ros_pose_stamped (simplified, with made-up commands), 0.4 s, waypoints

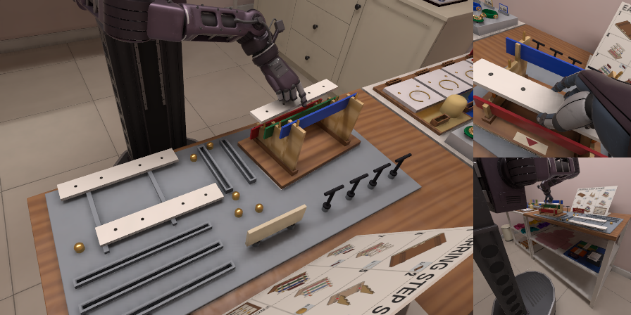R 491 197 936, -4 41 -91, 100 8 -1, 17, tips 17 30 105, 18 83 105, 5 37 62, -8 34 55, -18 33 50. Base. Camera 988 -300 1399, -57 40 -72, 51 86 8
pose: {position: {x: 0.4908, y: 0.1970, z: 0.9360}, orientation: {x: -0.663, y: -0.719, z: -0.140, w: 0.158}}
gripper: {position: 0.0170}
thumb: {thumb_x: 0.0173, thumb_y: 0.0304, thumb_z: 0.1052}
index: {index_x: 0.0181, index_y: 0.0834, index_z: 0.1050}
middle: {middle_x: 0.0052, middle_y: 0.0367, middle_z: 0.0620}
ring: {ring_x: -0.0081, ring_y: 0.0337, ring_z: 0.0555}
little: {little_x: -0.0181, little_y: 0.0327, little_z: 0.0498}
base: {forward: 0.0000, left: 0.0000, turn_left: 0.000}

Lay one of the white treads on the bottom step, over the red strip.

pose: {position: {x: 0.4867, y: 0.1977, z: 0.9262}, orientation: {x: -0.666, y: -0.718, z: -0.130, w: 0.154}}
gripper: {position: 0.0016}
thumb: {thumb_x: 0.0178, thumb_y: 0.0356, thumb_z: 0.1037}
index: {index_x: 0.0179, index_y: 0.0776, index_z: 0.1057}
middle: {middle_x: 0.0052, middle_y: 0.0367, middle_z: 0.0621}
ring: {ring_x: -0.0082, ring_y: 0.0337, ring_z: 0.0556}
little: {little_x: -0.0182, little_y: 0.0327, little_z: 0.0501}
